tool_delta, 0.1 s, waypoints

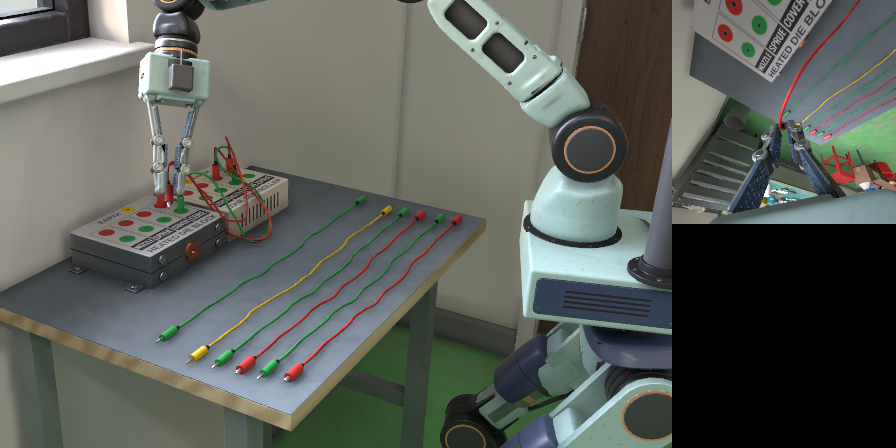R -231 450 1162, 0 89 -47, 92 19 35, 13. Base. Camera 640, 1 40 92, 100 -3 0

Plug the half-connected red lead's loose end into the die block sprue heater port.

R520487482496514490488 B500500500
